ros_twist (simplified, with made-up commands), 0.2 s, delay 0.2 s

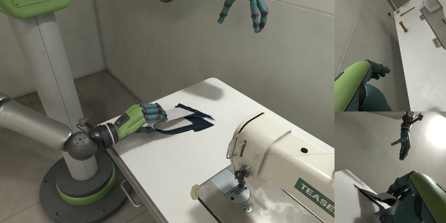R 550 7 800, 35 74 -57, 12 57 81, 32, tips 15 23 124, 21 70 125, 4 70 125, -13 71 122, -28 72 109. L 640 294 1031, 0 0 -100, -100 0 0, 96, tips 15 12 123, 21 -106 124, 4 -106 125, -13 -107 122, -28 -104 102. Camera 903 -406 1279, -47 62 -63, 80 60 0

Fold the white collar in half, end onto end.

right_twist: {linear: {x: -0.062, y: -0.138, z: 0.005}, angular: {x: 0.00, y: 0.00, z: 0.00}}
right_gripper: {position: 0.040}
right_thumb: {thumb_x: 0.000, thumb_y: -0.016, thumb_z: 0.000}
right_index: {index_x: 0.000, index_y: 0.011, index_z: 0.000}
right_middle: {middle_x: 0.000, middle_y: 0.020, middle_z: 0.000}
right_ring: {ring_x: 0.000, ring_y: 0.019, ring_z: 0.002}
right_little: {little_x: 0.000, little_y: 0.012, little_z: 0.000}
left_twist: {linear: {x: 0.000, y: 0.000, z: 0.000}, angular: {x: 0.00, y: 0.00, z: 0.00}}
left_gripper: {position: 0.096}
left_thumb: {thumb_x: 0.000, thumb_y: 0.000, thumb_z: 0.000}
left_index: {index_x: 0.000, index_y: 0.000, index_z: 0.000}
left_middle: {middle_x: 0.000, middle_y: 0.000, middle_z: 0.000}
left_ring: {ring_x: 0.000, ring_y: 0.000, ring_z: 0.000}
left_little: {little_x: 0.000, little_y: 0.000, little_z: 0.000}
